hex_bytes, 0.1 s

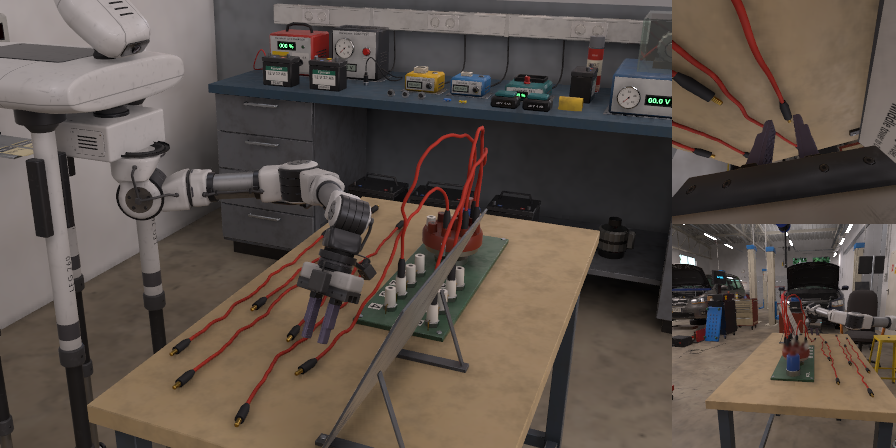R -35 687 1257, -27 89 -36, 79 -1 -61, 26. Base. Camera 1566, 0 35 94, 100 0 0

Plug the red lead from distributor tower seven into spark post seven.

7F38088218067E27E6C25800800800
